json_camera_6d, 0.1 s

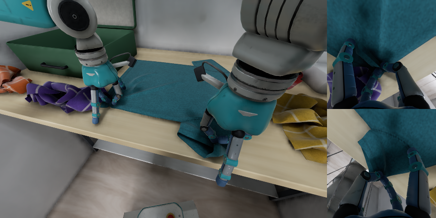R 112 62 239, 0 71 71, 97 18 -18, 0, tips 0 -6 121, 76 0 122, 0 4 118, -75 0 122. L -161 -24 365, 0 70 71, 97 17 -17, 0, tips 0 6 122, 76 0 121, 0 -7 121, -80 0 120. Base. Head -8 45. Camera 1054, 0 -71 -71
{"right": {"position": [0.112, 0.062, 0.239], "rotation": [0.253, -0.686, 0.682, 0.968, 0.177, -0.180], "gripper": 0.000, "thumb": [0.000, -0.006, 0.121], "index": [0.076, 0.000, 0.122], "middle": [0.000, 0.004, 0.118], "ring": [-0.075, 0.000, 0.122]}, "left": {"position": [-0.161, -0.024, 0.365], "rotation": [0.240, -0.689, 0.684, 0.971, 0.170, -0.170], "gripper": 0.000, "thumb": [0.000, 0.006, 0.122], "index": [0.076, 0.000, 0.121], "middle": [0.000, -0.007, 0.121], "ring": [-0.080, 0.000, 0.120]}, "base": [0.000, 0.000, 0.000], "head": [-0.141, 0.786]}

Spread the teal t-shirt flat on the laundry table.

{"right": {"position": [0.112, 0.055, 0.234], "rotation": [0.253, -0.686, 0.683, 0.968, 0.177, -0.180], "gripper": 0.000, "thumb": [0.000, 0.017, 0.102], "index": [0.075, 0.000, 0.122], "middle": [0.000, -0.021, 0.096], "ring": [-0.075, 0.000, 0.122]}, "left": {"position": [-0.161, -0.025, 0.364], "rotation": [0.240, -0.687, 0.686, 0.971, 0.170, -0.169], "gripper": 0.000, "thumb": [0.000, -0.019, 0.102], "index": [0.076, 0.000, 0.121], "middle": [0.000, 0.026, 0.092], "ring": [-0.084, 0.000, 0.117]}, "base": [0.000, 0.000, 0.000], "head": [-0.141, 0.786]}
